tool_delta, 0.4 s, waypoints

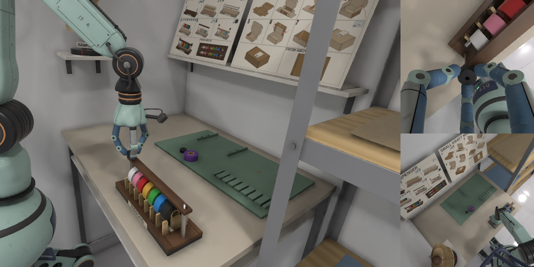R -174 332 641, 0 100 0, -61 0 -79, 22, tips 0 -19 146, 17 10 146, -17 9 146. Base. Camera 450, 3 37 93, 100 -8 0

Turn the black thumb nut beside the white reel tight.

R500500500500500561509t500494500i505503500m495503500 B500500500
